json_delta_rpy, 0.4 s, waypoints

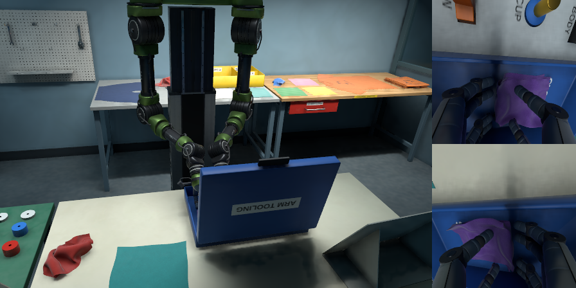R 481 -51 34, 21 6 -98, -98 -1 -21, 34, tips 0 -26 145, 12 25 147, -12 24 147. L 480 34 34, 21 -5 -98, 98 1 21, 34, tips 0 26 145, 12 -25 146, -12 -25 147. Base. Camera 1544 -248 864, -87 21 -44, 22 98 3

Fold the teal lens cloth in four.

{"right": {"position": {"x": 15.2, "y": -29.6, "z": 131.7}, "rotation": {"roll": -3.5, "pitch": 11.8, "yaw": -0.5}, "grip": 0.31, "thumb": {"thumb_x": 0.0, "thumb_y": -2.8, "thumb_z": -0.1}, "index": {"index_x": 0.0, "index_y": 3.3, "index_z": -0.1}, "middle": {"middle_x": 0.0, "middle_y": 3.3, "middle_z": -0.1}}, "left": {"position": {"x": 15.5, "y": 6.1, "z": 132.4}, "rotation": {"roll": 3.0, "pitch": 11.6, "yaw": 0.3}, "grip": 0.31, "thumb": {"thumb_x": 0.0, "thumb_y": 2.8, "thumb_z": -0.1}, "index": {"index_x": 0.0, "index_y": -3.2, "index_z": -0.1}, "middle": {"middle_x": 0.0, "middle_y": -3.3, "middle_z": -0.1}}, "base": {"forward": 0.0, "left": 0.2, "turn_left": 0.0}}
